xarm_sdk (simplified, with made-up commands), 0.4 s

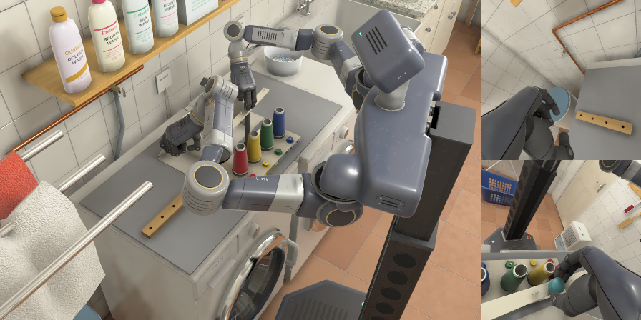R 488 -260 229, 0 0 -100, -62 79 0, 21, tips 14 29 124, 24 65 125, 6 65 125, -10 43 56, -22 42 50. L 537 110 301, 0 0 -100, -85 -53 0, 18, tips 17 -24 107, 17 -70 108, 6 -43 74, -10 -40 66, -21 -39 60. Base. Camera 7 955 1229, 28 -66 -70, -92 -39 0
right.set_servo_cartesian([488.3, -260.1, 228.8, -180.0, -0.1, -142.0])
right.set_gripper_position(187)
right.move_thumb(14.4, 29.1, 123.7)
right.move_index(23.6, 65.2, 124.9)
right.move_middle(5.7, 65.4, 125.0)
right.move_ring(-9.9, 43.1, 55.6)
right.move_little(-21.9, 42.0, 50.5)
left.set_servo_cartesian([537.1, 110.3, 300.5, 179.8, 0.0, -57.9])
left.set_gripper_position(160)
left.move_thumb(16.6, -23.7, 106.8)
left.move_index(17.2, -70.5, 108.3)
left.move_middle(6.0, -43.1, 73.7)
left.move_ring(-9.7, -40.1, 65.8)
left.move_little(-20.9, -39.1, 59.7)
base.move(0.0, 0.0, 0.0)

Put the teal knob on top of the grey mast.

right.set_servo_cartesian([488.4, -260.5, 228.0, -180.1, -0.1, -149.5])
right.set_gripper_position(56)
right.move_thumb(16.1, 39.2, 121.4)
right.move_index(22.8, 59.9, 123.6)
right.move_middle(5.6, 60.2, 123.1)
right.move_ring(-10.0, 43.3, 55.4)
right.move_little(-21.6, 42.0, 50.4)
left.set_servo_cartesian([537.5, 110.2, 300.1, 179.9, 0.0, -57.9])
left.set_gripper_position(161)
left.move_thumb(16.6, -23.8, 106.8)
left.move_index(17.2, -71.2, 107.6)
left.move_middle(6.1, -43.2, 73.2)
left.move_ring(-9.7, -40.2, 65.3)
left.move_little(-20.7, -39.2, 59.8)
